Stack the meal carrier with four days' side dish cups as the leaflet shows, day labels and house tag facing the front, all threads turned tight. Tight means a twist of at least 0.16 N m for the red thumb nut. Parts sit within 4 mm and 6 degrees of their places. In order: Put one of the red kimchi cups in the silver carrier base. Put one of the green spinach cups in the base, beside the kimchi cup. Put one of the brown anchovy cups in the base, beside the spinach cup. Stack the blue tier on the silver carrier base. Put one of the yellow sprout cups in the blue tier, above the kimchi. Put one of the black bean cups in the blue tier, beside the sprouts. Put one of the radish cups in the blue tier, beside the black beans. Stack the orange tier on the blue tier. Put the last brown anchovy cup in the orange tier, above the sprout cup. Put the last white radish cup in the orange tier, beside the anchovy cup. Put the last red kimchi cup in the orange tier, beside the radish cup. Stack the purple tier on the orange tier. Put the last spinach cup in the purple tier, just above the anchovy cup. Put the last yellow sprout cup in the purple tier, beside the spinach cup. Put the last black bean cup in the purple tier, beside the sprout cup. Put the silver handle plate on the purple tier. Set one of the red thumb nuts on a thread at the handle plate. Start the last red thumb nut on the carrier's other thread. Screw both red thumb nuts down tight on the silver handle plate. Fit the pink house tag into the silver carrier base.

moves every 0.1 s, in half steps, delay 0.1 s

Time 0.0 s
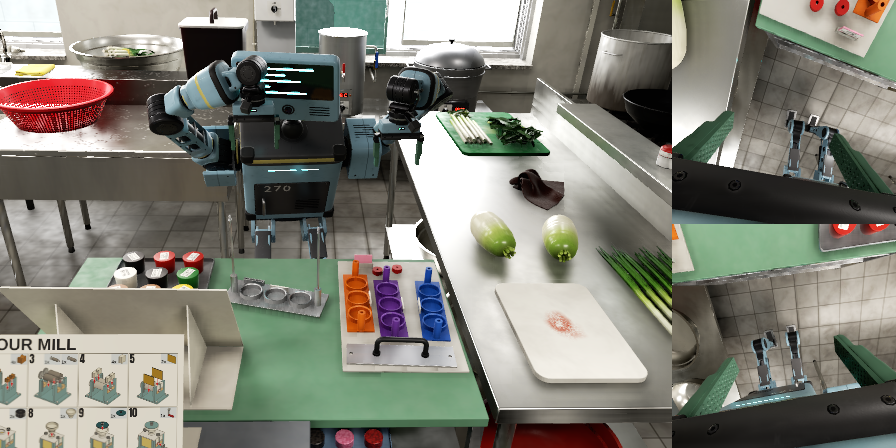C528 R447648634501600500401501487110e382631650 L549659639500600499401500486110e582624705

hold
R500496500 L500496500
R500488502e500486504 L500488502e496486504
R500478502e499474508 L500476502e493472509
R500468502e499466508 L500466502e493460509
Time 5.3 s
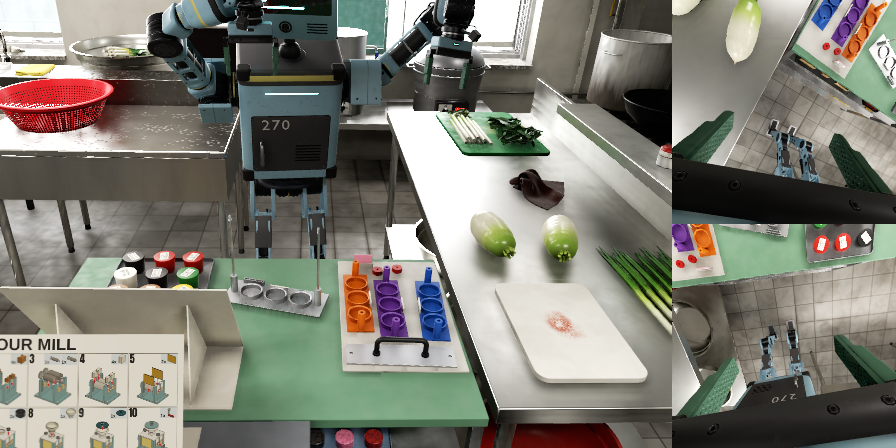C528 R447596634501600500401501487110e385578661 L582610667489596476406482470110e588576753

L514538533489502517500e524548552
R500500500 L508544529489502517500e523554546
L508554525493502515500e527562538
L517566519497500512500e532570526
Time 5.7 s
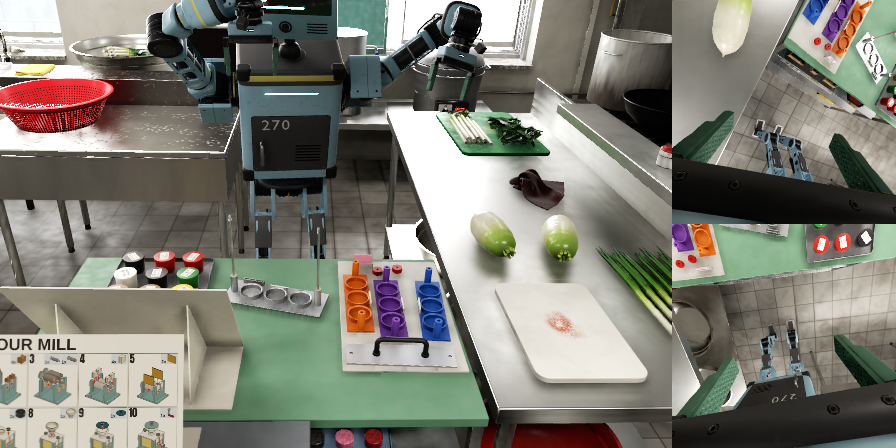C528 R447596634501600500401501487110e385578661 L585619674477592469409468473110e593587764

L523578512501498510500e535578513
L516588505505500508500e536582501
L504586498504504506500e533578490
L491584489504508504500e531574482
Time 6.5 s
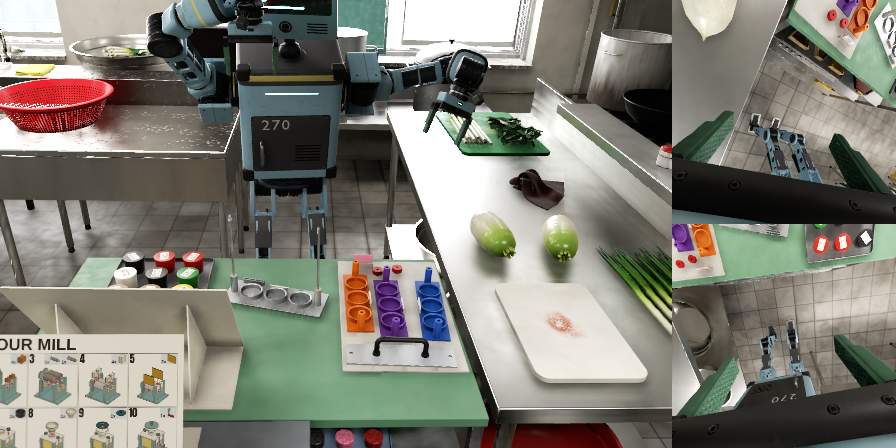C528 R447596634501600500401501487110e385578661 L584653671467591474410461480110e607619762

L456552471501518492500e514542447
L454542469499520490500e512528447
L454542471501520490500e508524443
L456530471499520488500
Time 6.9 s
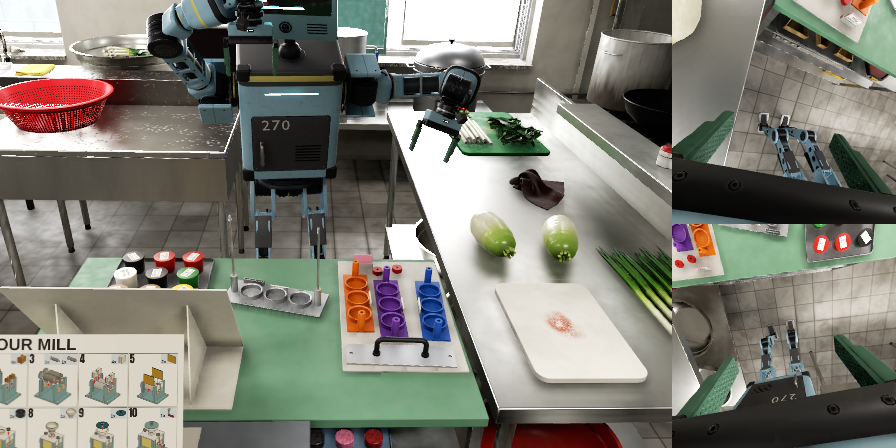C528 R447596634501600500401501487110e385578661 L574664665469593480406467493110e610628751

L456528475499518486500
L458520477499518486500e502510446
L464516479497518484500e500500450
L468514480497516484500e499490456
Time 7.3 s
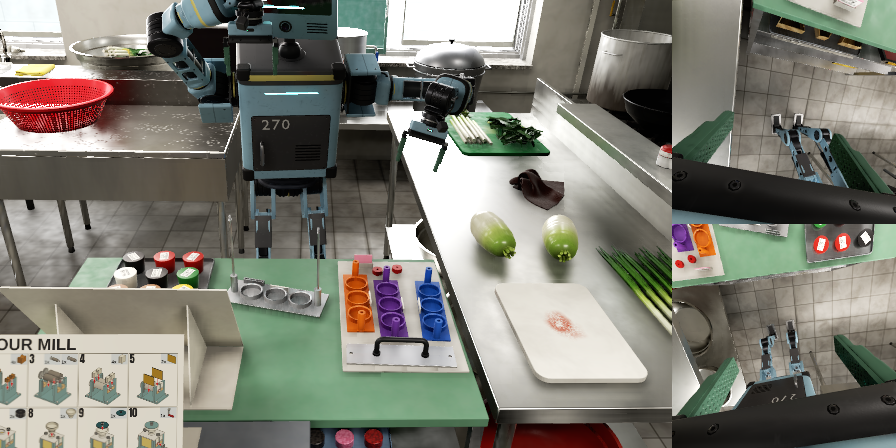C528 R447596634501600500401501487110e385578661 L565669659476596483403477506110e611632738

L471514484497514486500e497490458
L475506484497514486500e497488464
L479506487497514486500e496490466
L483504489497512486500e496488472
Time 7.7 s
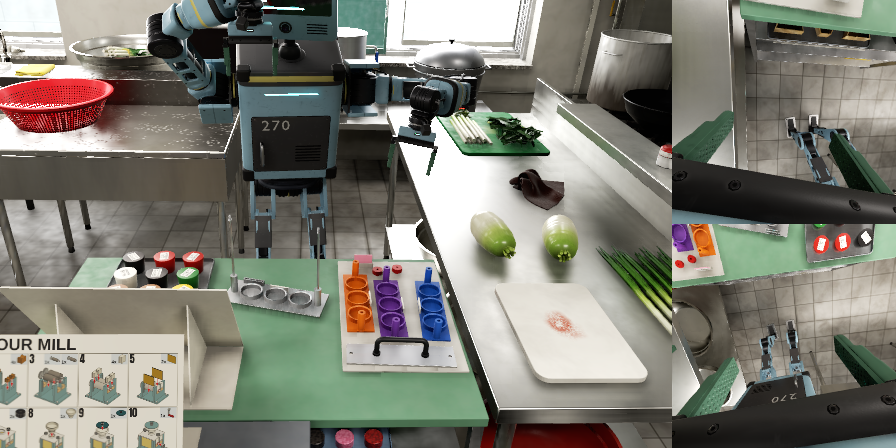C528 R447596634501600500401501487110e385578661 L560671656485597483402487516110e610630729

L485504491497508488500e496488476
L487504491497506490500e496492478
L491502493497506492500e497492484
L494500496498506494500e497492490
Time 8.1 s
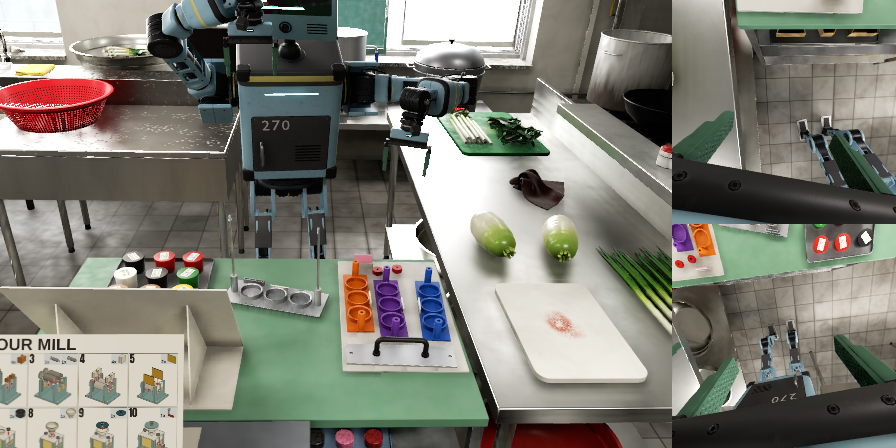C528 R447596634501600500401501487110e385578661 L556672653493598481403498524110e609627723

L496500498
hold
hold
B502500500
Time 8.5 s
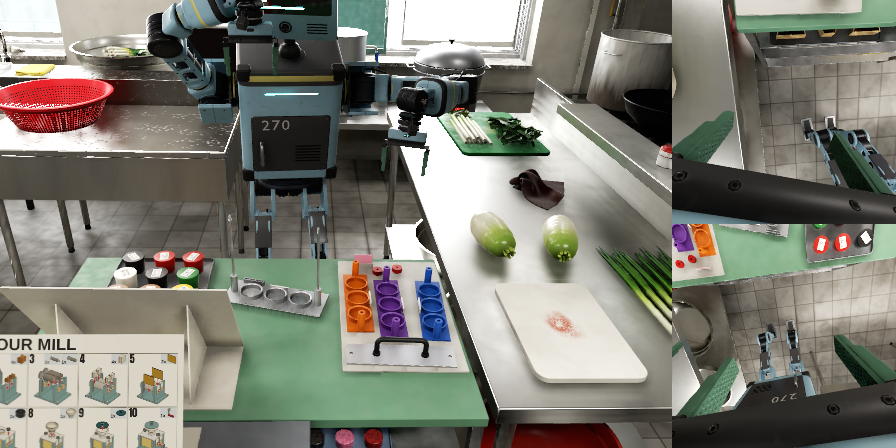C528 R447596634501600500401501487110e385578661 L556672653495598481403500526110e609626722

B509499498
L500500498 B522498494
B535497490
B547496487
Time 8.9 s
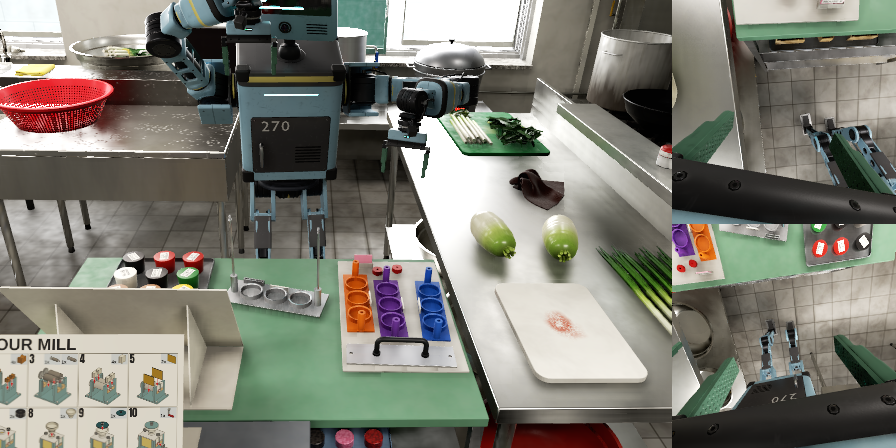C528 R446595630501600499401501488110e384578657 L555671647494598480404500527110e609626717

B555495485
B560494484
B561494484
B559495484
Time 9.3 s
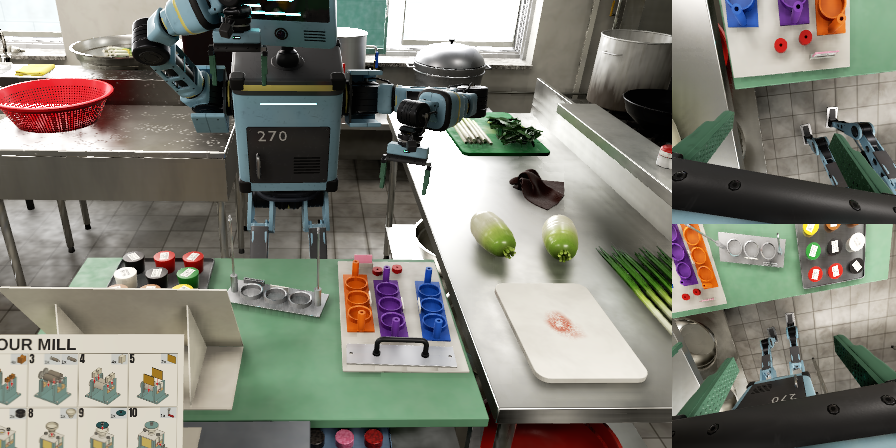C528 R442596608501600500400501492110e382578638 L552672621493598481405500530110e609626688

B553495485
B545496487
B534497491
B521498495
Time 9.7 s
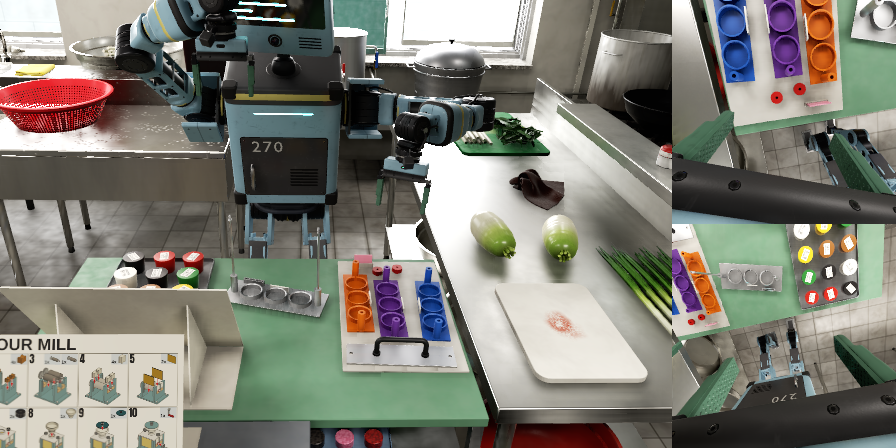C528 R437596583501600500400501497110e378578618 L547672591493598482406499535110e607626657

hold
hold
B500500500
Re501492506
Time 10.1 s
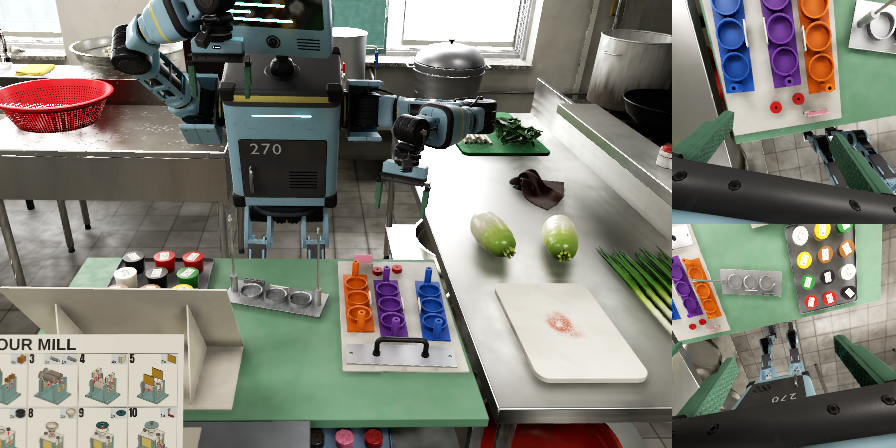C528 R436596581501600500400501497110e377578613 L546672588493598481407500536110e607626651

Re499482516
Re500476524
Re501472528
R499498504e503474528
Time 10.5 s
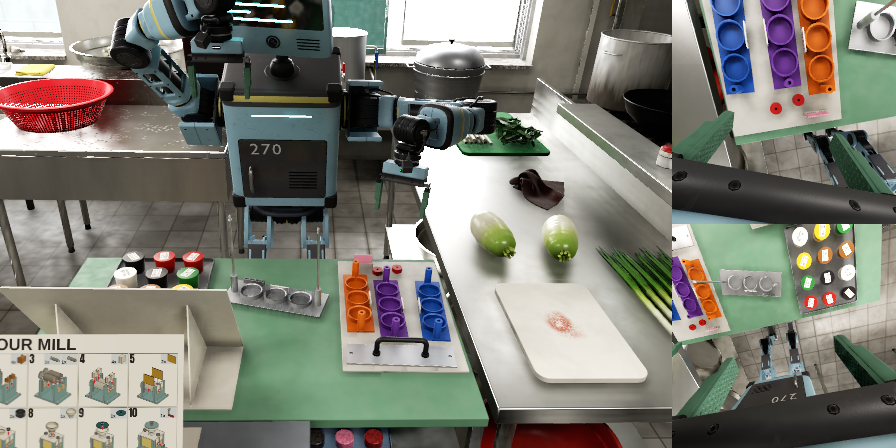C528 R436596580501600500400501497110e377575616 L546672587493598482407500536110e606626650

Re502478522
hold
hold
hold
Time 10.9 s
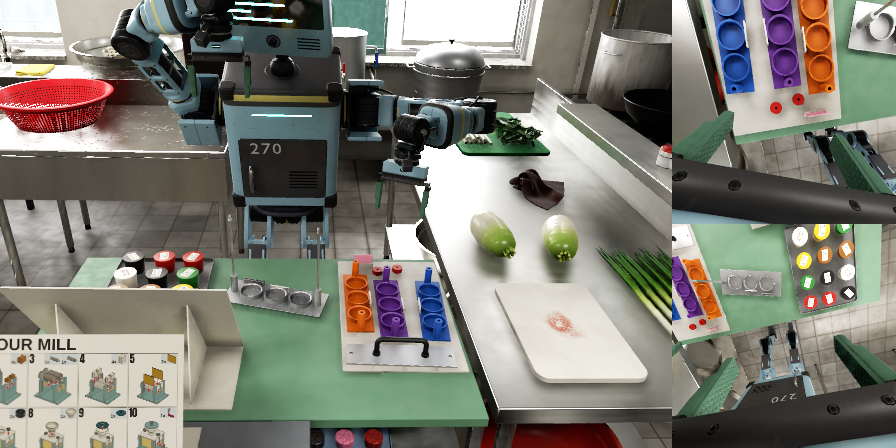C528 R436596580501600500400501497110e377571620 L546672587492598481407500536110e606626650

hold
E500501
E507514
E519539
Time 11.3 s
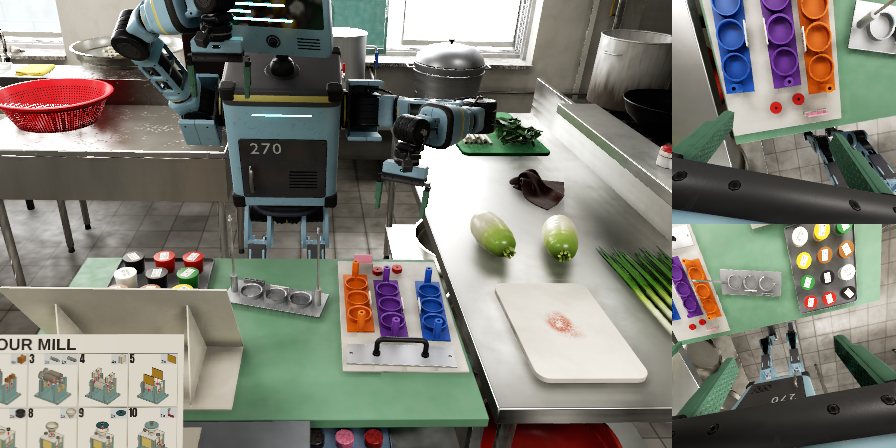C528 R436596580501600500400501497110e377571620 L546672587492598481407500536110e606626650

E532565
E537576
E531565
hold
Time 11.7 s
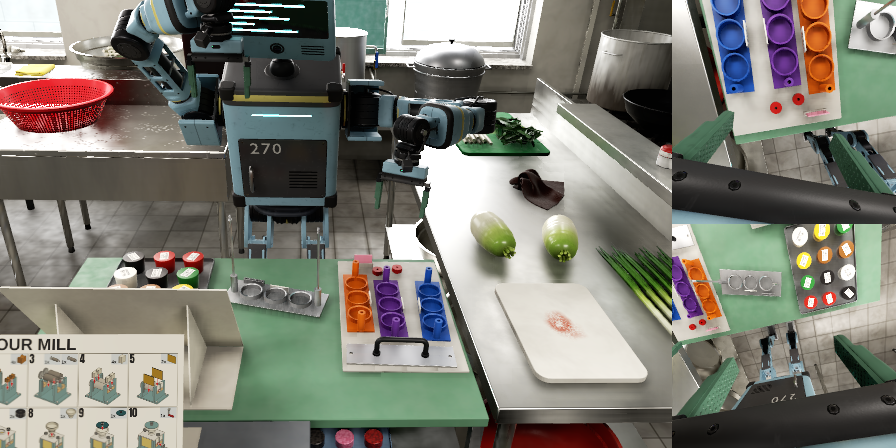C528 R436596580501600500400501497110e377571620 L546672587492598481407500536110e606626650

hold
hold
hold
hold
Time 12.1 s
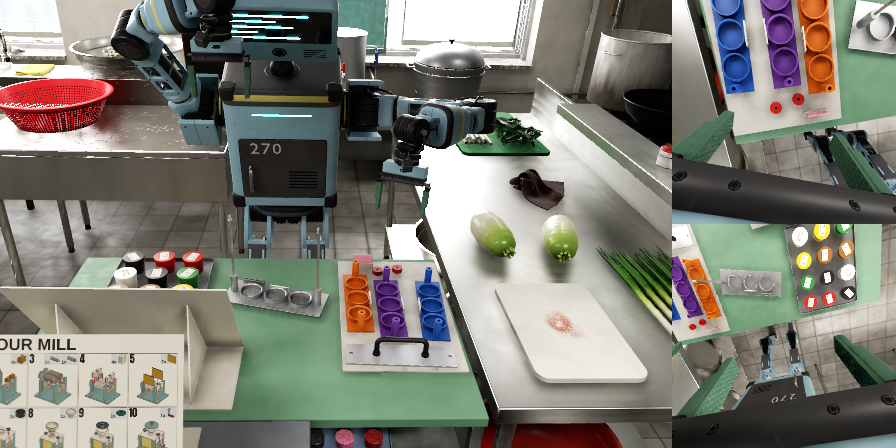C528 R436596580501600500400501497110e377571620 L546672587492598481407500536110e606626650

hold
hold
R496512500500504500500 L504504494502490502500
R492528500498510502500 L508512486504478502500
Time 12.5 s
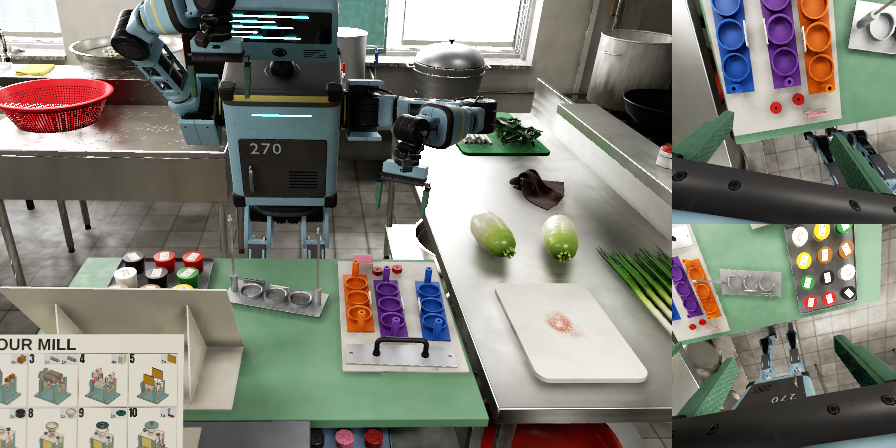C528 R436596580501600500400501498110e377571620 L546672587492598481406499535110e606626650

R484552502498516504500 L516522474508462504500
R478574502498524506500e464512506 L522528466510446506460
R472592504496530506500e460516506 L524530460510438506460
R470598504494532506460 L526532458510436506460
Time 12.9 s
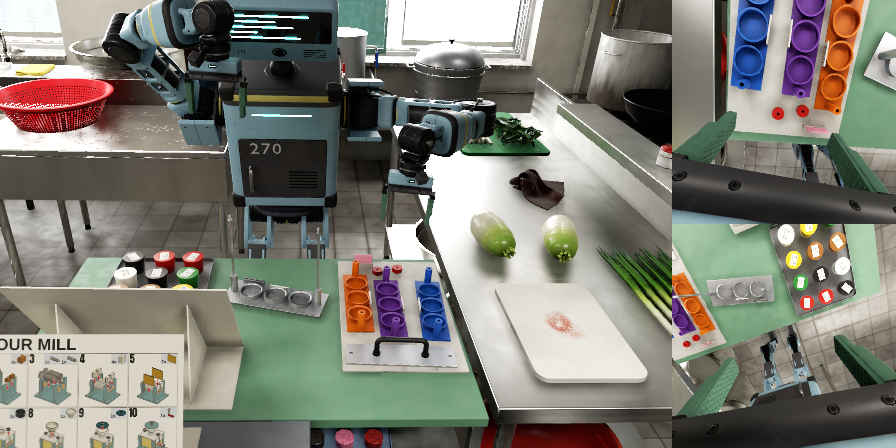C528 R432609581497600498401497513110e372573621 L550677581494599485400494502097e605627647

R470602504494532506460e460536488 L526534460510436504460
R470602504494532506460e464538486 L526532458508436504470
R470604504492532506500e470532490 L526532458508434504500
R470602506492534506500e474536486 L526532458508434502500
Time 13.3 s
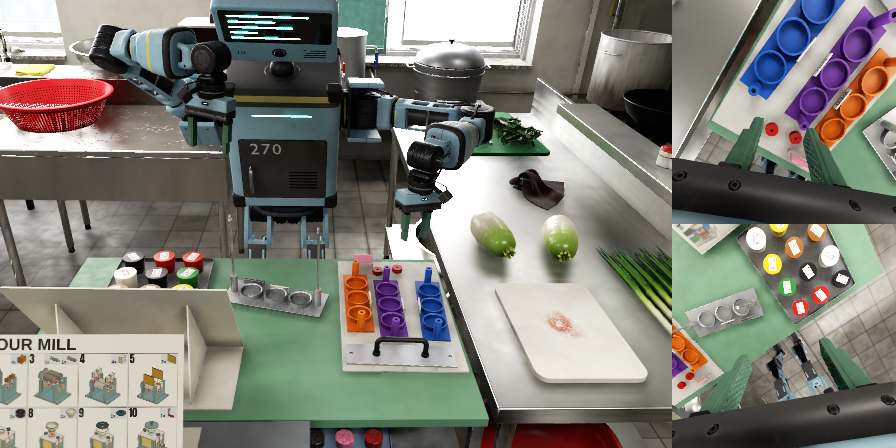C528 R425632581491599495407494537072e363580619 L555684572496599490411492455046e603629641

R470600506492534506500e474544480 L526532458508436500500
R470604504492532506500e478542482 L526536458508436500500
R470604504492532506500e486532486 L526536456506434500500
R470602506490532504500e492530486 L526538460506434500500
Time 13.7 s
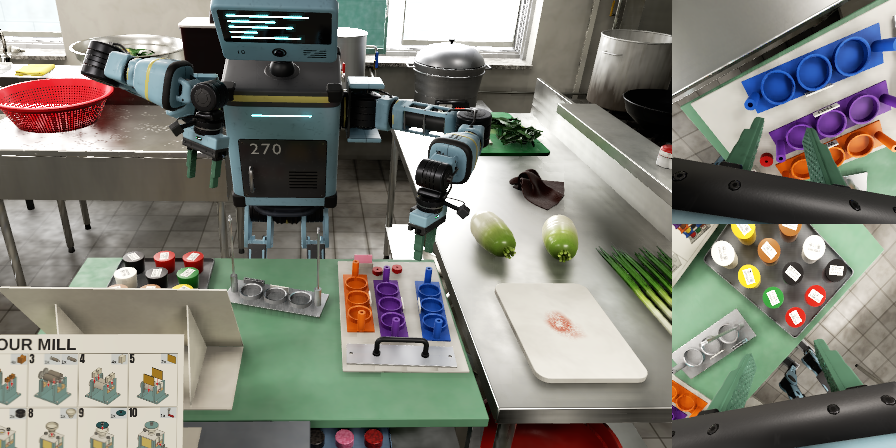C528 R419655582485599492420492559068e358588616 L561691562498600495443495418046e599630634

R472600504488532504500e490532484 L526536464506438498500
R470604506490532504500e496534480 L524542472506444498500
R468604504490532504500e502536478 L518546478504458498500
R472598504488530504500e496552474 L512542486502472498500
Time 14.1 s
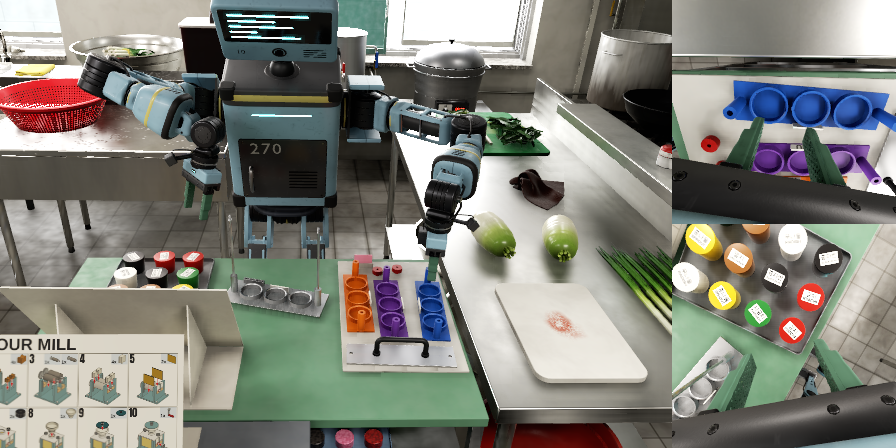C528 R413677583479597489437495577068e356595612 L566700555500600499485499401046e595633627

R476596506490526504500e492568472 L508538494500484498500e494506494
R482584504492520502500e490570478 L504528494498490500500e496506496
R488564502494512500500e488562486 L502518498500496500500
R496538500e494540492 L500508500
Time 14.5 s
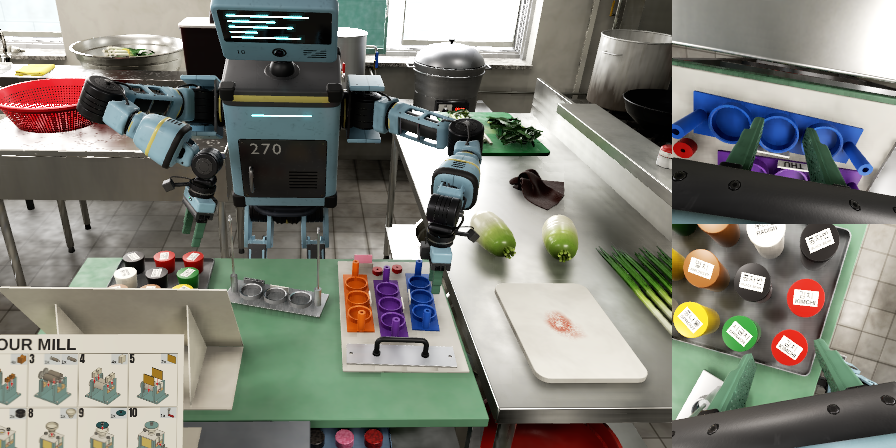C528 R408695584475596487451499587068e355608607 L567707553500600500496500400046e593635625

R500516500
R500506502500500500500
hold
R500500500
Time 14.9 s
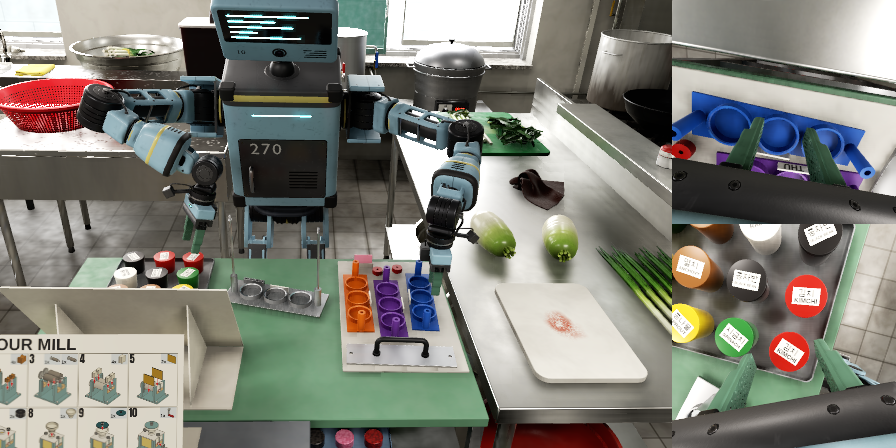C528 R408700584474596486453500588068e354614606 L567708553500600500496500400046e593636624

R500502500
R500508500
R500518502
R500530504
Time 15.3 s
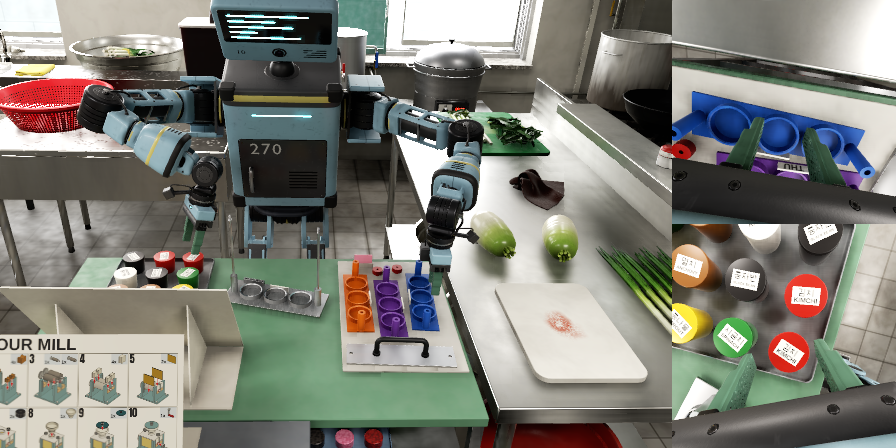C528 R408701584475596486453500588068e354614606 L567708553500600500496500400046e593636624

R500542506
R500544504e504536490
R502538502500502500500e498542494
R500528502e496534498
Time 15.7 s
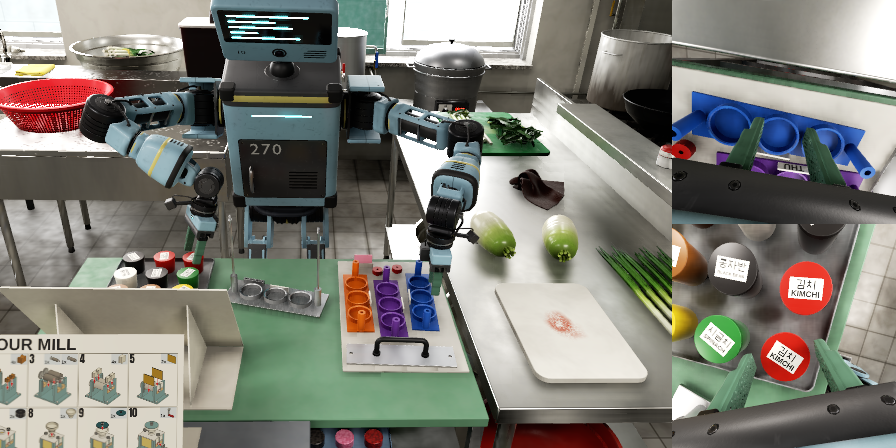C528 R408710585474596486453500588068e355620604 L567708553500600500496500400046e593636624

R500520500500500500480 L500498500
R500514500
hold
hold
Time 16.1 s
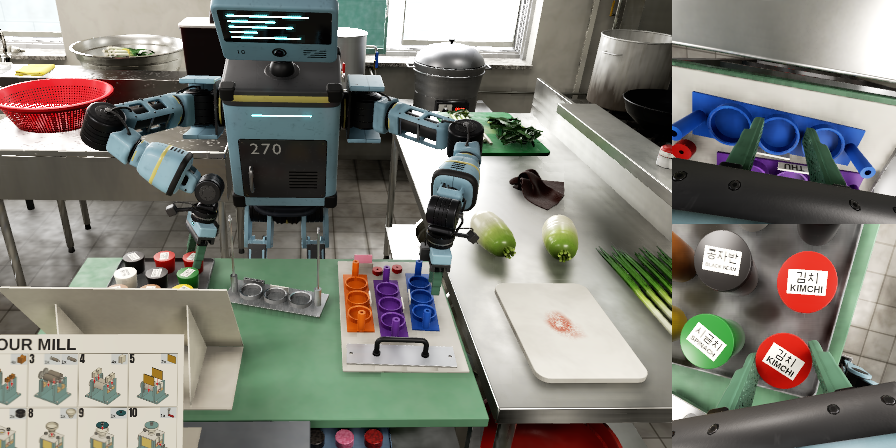C528 R408714585474596487454500589055e355625603 L567708553500600500496500400046e593636624

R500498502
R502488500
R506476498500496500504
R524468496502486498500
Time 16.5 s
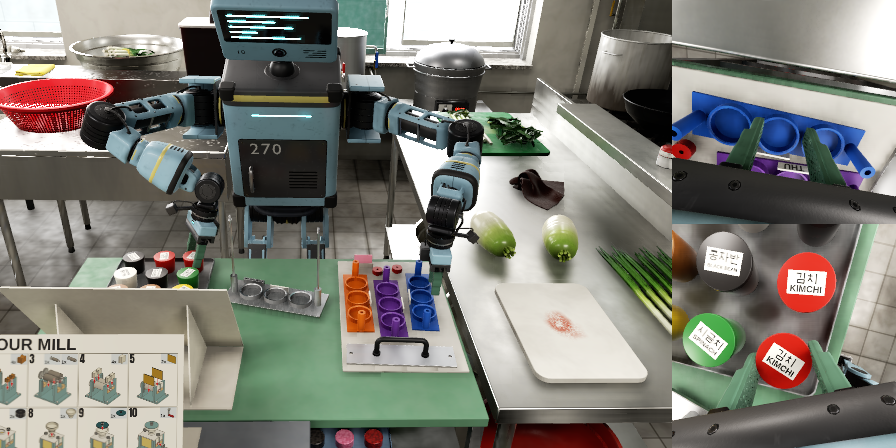C528 R408713585474596487454500589055e355624603 L567708553500600500496500400046e593636624

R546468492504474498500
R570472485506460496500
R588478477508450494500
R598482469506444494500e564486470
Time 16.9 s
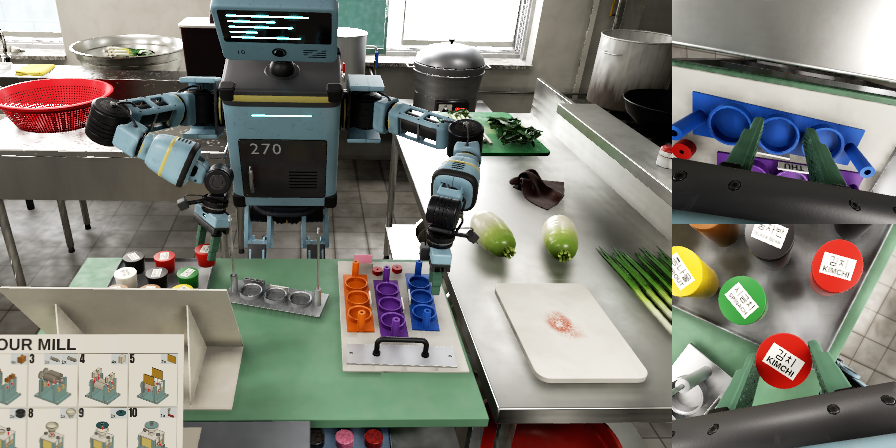C528 R419706583480597484434498575055e360621601 L567708553500600500496500400046e593636624

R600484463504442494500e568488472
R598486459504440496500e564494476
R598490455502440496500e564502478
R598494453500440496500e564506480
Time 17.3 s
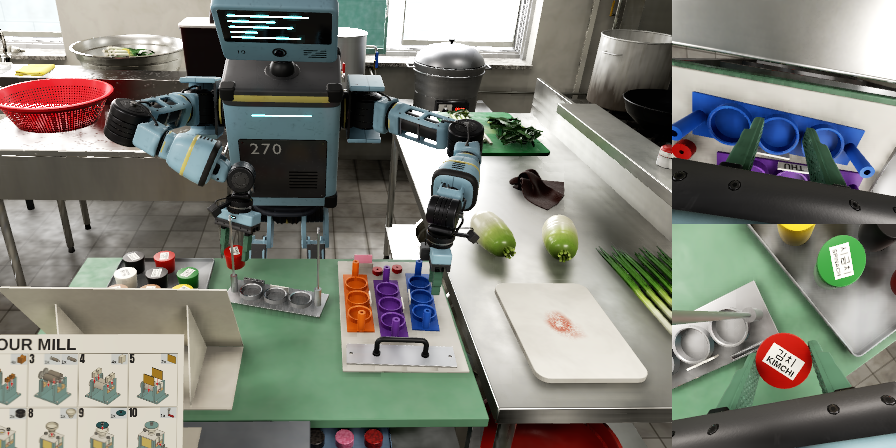C528 R441702575491598482408499539055e374619594 L567708553500600500496500400046e593636624

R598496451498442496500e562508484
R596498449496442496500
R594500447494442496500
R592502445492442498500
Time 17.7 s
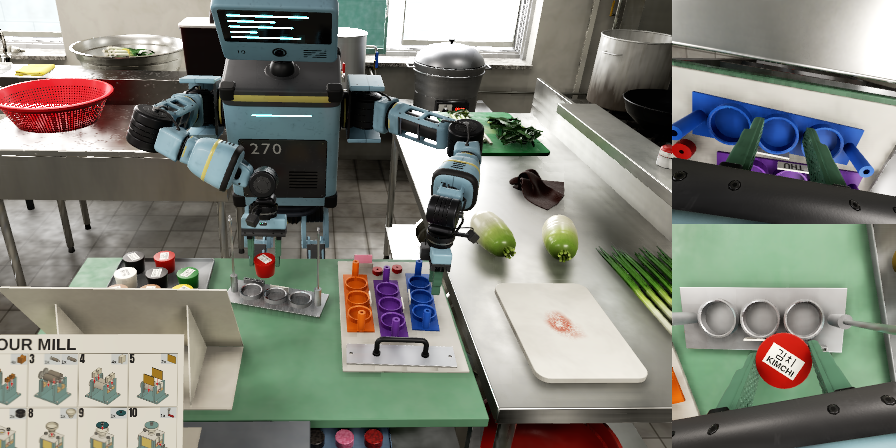C528 R462702564502598479400501496055e389621590 L567708553500600500496500400046e593636625

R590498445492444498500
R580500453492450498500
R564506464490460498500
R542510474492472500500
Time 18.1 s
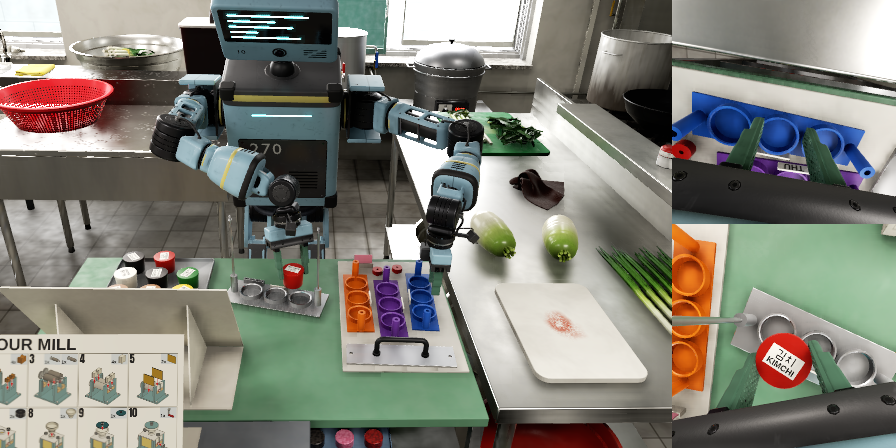C528 R478702554511597477408501461055e403626589 L567708553500600500496500400046e593636624

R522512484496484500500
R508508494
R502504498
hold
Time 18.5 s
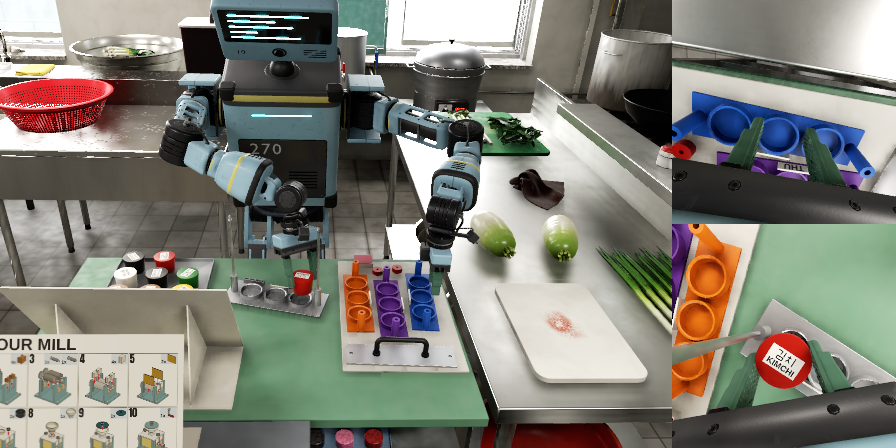C528 R485704550515596475414500449055e408629589 L567708553500600500496500400046e593636624

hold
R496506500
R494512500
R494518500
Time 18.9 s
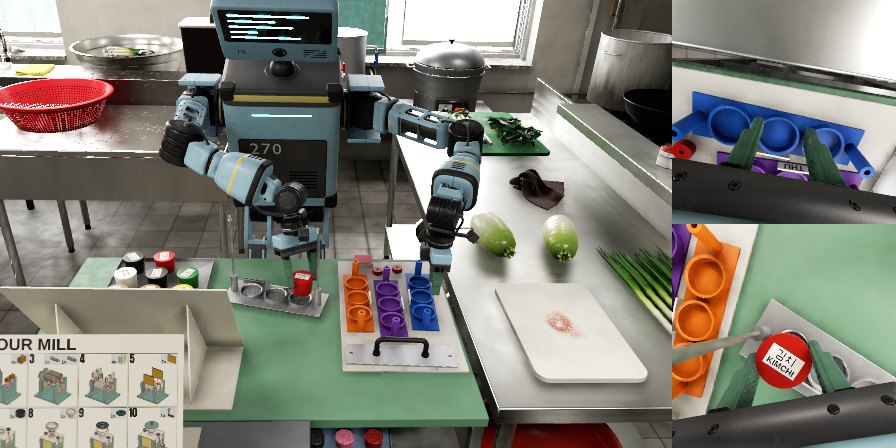C528 R484705550515596475414500449055e408629589 L567708553500600500496500400046e593636624

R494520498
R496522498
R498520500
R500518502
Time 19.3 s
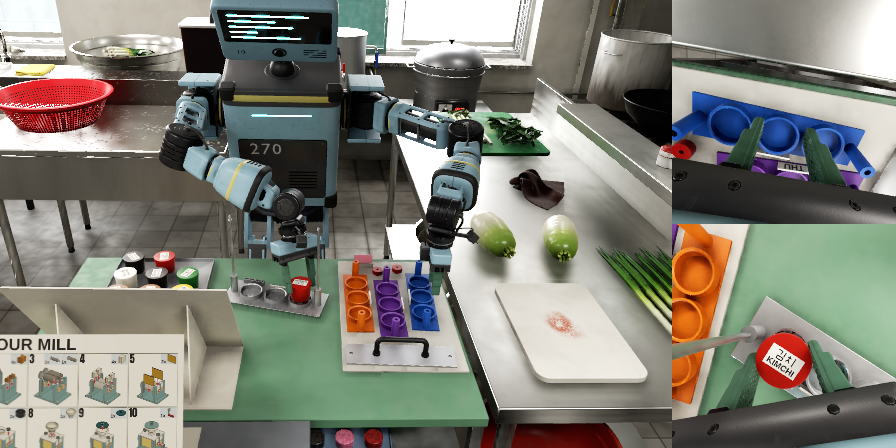C528 R483710550515596475414500449055e407632589 L567708553500600500496500400046e593636624

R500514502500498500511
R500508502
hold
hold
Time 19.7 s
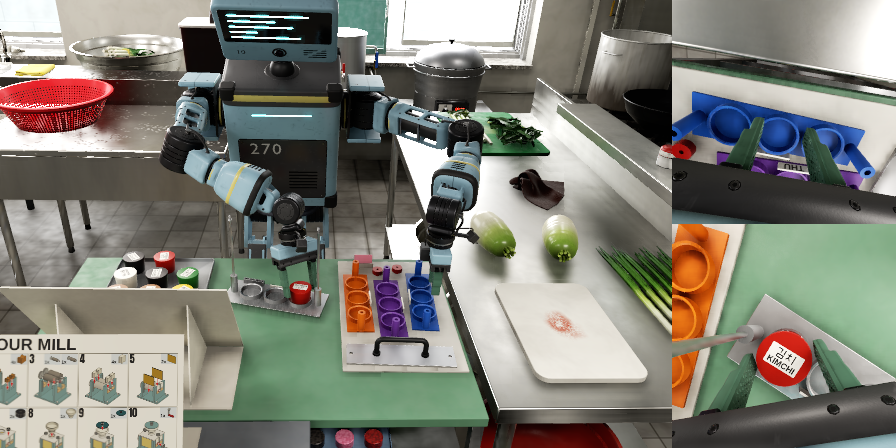C528 R483712550515596475414500448066e408633589 L567708553500600500496500400046e593636624

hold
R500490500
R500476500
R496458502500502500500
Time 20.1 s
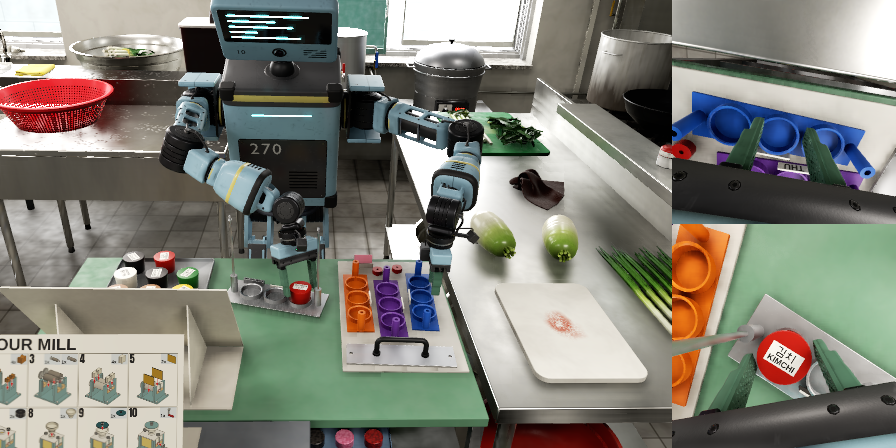C528 R483711550515596475414500448066e408633589 L567708553500600500496500400046e593636624

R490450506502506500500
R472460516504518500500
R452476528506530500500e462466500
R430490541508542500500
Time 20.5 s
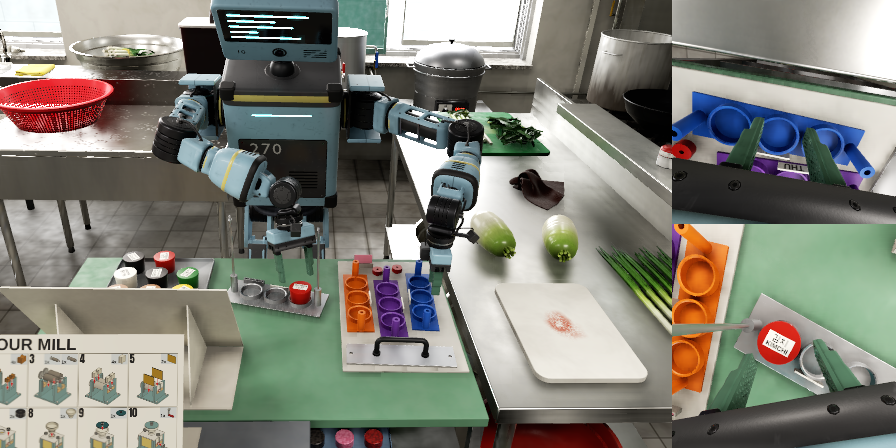C528 R479702553513596475410501457066e404627589 L567708553500600500496500400046e593636624

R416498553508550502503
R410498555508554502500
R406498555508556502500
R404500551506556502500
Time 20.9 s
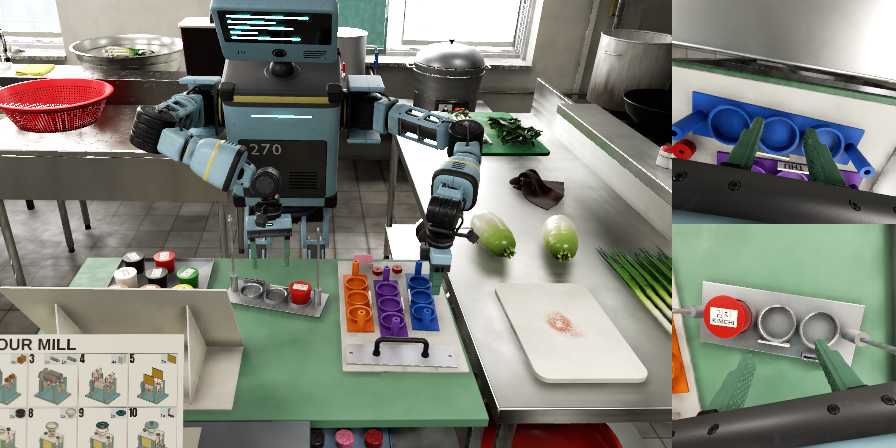C528 R461701563504597478400502493069e391621590 L567708553500600500496500400046e593636624

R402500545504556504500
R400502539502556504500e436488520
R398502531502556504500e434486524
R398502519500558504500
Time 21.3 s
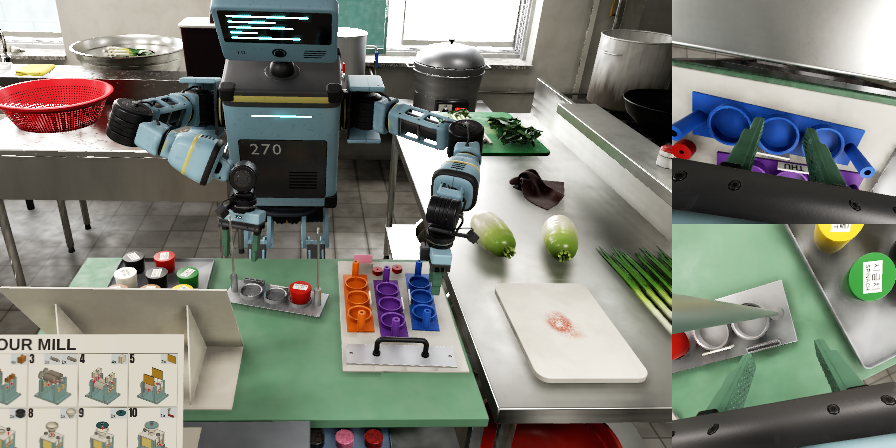C528 R443701572494598480404500529069e376618594 L567708553500600500496500400046e593636624

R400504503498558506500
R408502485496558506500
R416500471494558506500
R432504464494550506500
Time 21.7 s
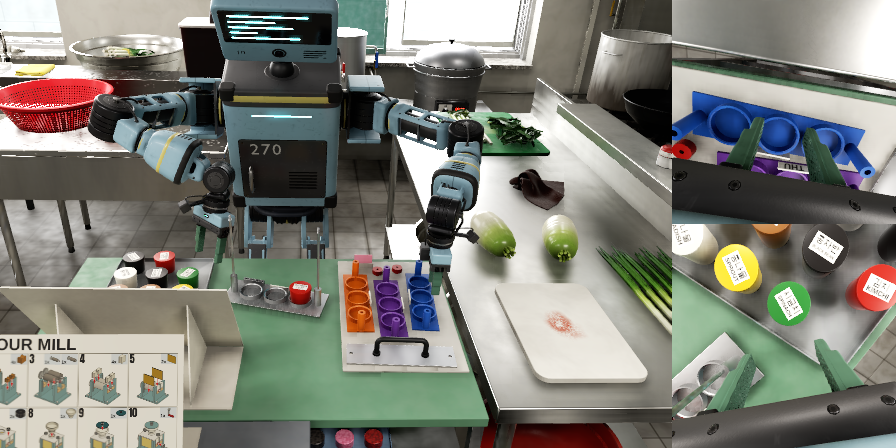C528 R419701572482597484430499571069e362618600 L567708553500600500496500400046e593636624

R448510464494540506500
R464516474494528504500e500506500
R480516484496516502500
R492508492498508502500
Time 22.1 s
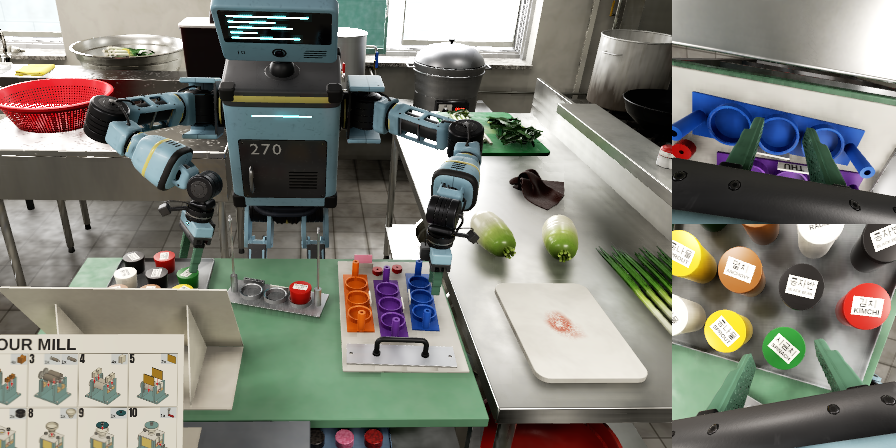C528 R409703566475596486452500587069e359619601 L567708553500600500496500400046e593636625

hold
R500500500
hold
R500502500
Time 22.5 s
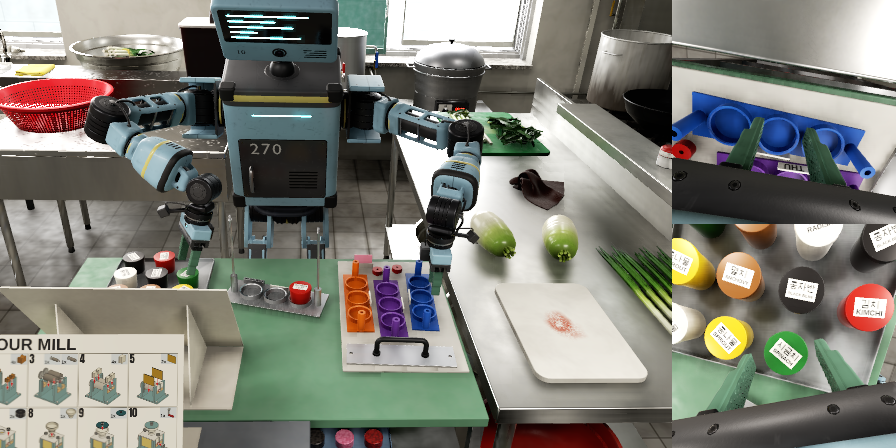C528 R408704565474596486454500589069e359620601 L567708553500600500496500400046e593636624

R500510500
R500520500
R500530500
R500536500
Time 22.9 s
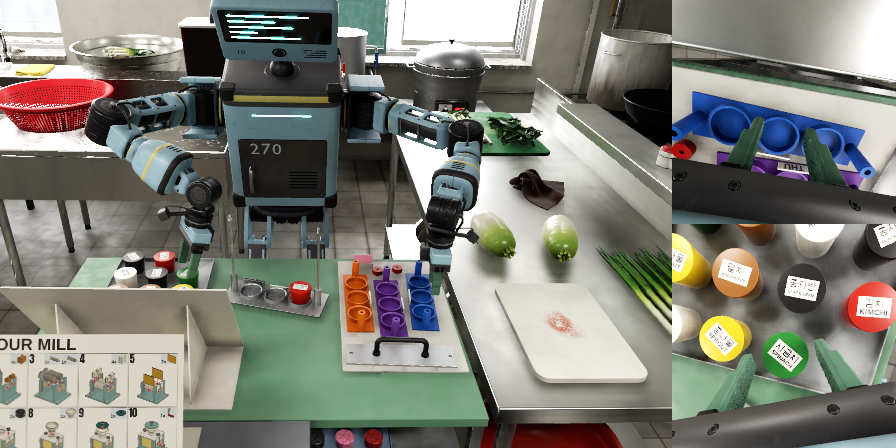C528 R408707565474596486454500589069e360621601 L567708553500600500496500400046e593636624

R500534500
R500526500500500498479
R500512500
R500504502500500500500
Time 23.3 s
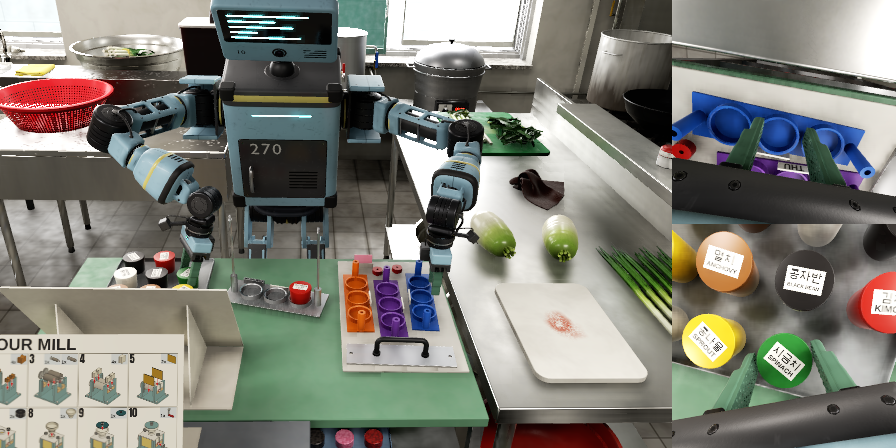C528 R408713565474596486454500589056e360625600 L567708553500600500496500400046e593636624

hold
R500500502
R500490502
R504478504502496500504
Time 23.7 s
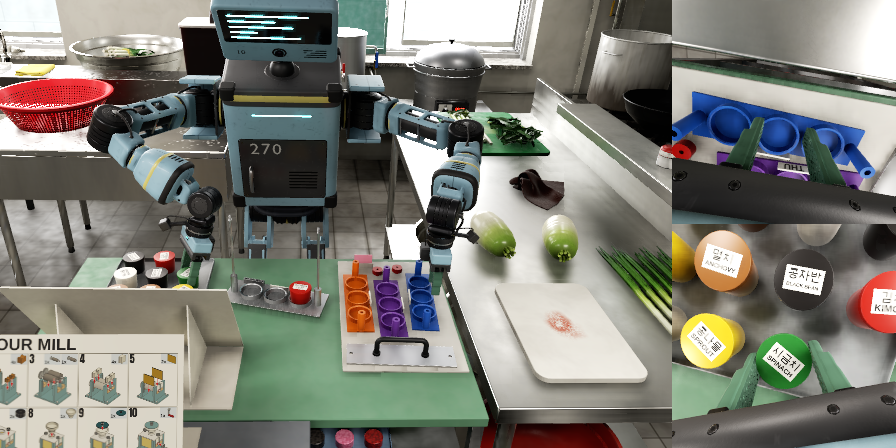C528 R408713565474596486454500589055e360625600 L567708553500600500496500400046e593636624

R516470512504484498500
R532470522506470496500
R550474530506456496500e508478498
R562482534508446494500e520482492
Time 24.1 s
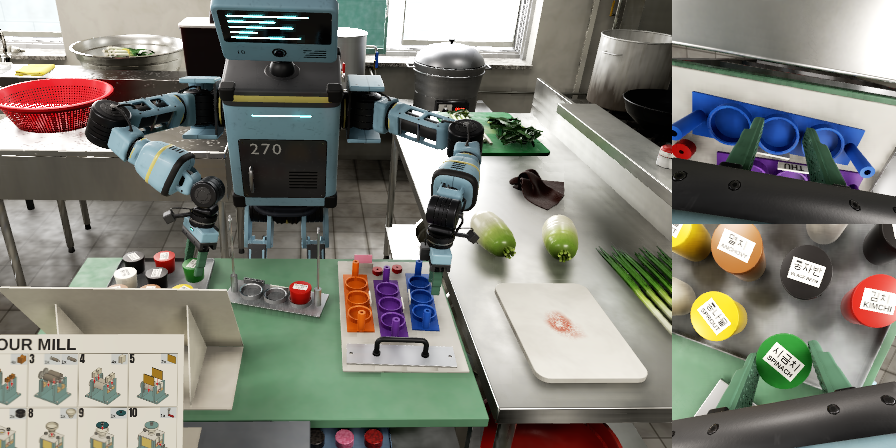C528 R413707569478597485440499580055e360622600 L567708553500600500496500400046e593636624

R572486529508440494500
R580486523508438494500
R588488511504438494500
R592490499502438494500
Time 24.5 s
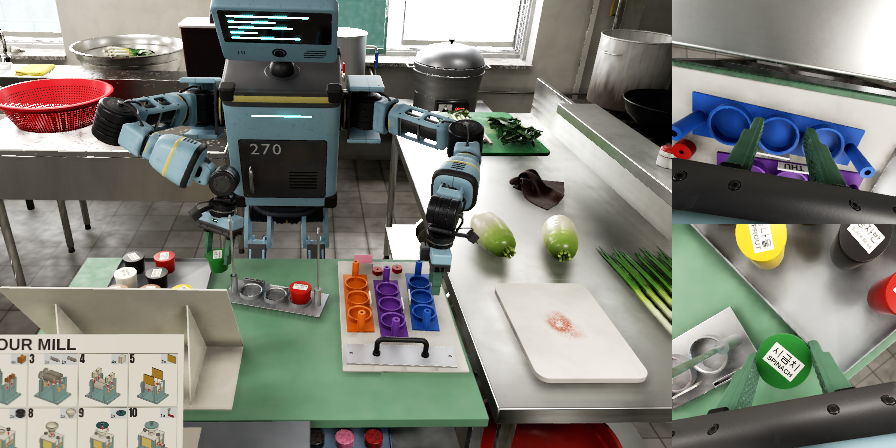C528 R427704574488598483414498550055e365619598 L567708553500600500496500400046e593636624

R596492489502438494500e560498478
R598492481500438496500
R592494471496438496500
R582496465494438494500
